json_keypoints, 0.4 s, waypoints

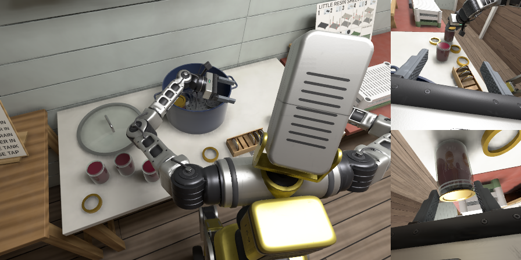R 435 -446 103, 21 -61 -76, 95 33 0, 64. L 494 5 247, -17 -95 -25, -98 18 0, 96. Base. Camera -178 240 931, 58 -7 -81, -10 -99 2
{"right": {"points": [409.5, -371.8, 194.2, 395.3, -459.2, 102.9, 475.0, -431.8, 103.2]}, "left": {"points": [514.6, 119.1, 276.5, 437.1, 14.9, 246.6, 551.3, -5.5, 246.7]}, "base": [0.0, 0.0, 0.000]}

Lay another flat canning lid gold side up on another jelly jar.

{"right": {"points": [409.2, -371.9, 191.8, 397.0, -458.6, 100.3, 473.1, -432.3, 100.7]}, "left": {"points": [514.6, 119.2, 276.8, 437.1, 15.0, 246.5, 551.3, -5.4, 246.8]}}
